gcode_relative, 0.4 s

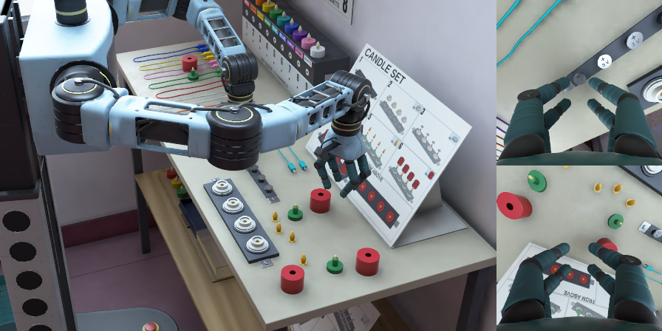R 575 -163 111, 0 0 -100, -63 77 0, 25, tips 19 -21 131, 19 21 131, -19 21 131, -19 -21 131. L 397 111 36, 0 0 -100, -41 -91 0, 26, tips 19 21 131, 19 -21 131, -19 -21 131, -19 21 131. Base. Camera 207 -1400 1015, 11 82 -56, 99 -14 0

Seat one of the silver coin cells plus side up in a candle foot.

T1 G91 G1 X0.0 Y0.0 Z0.0 A0.0 B0.0 C0.0 S25.8
T2 G91 G1 X-0.2 Y0.0 Z-8.2 A0.0 B0.0 C0.0 S14.3
T2 M100 (thumb) 0.0 -4.9 0.0
T2 M100 (index) 0.0 6.1 -0.1
T2 M100 (middle) 0.0 5.1 -0.2
T2 M100 (ring) 0.0 -5.1 -0.2
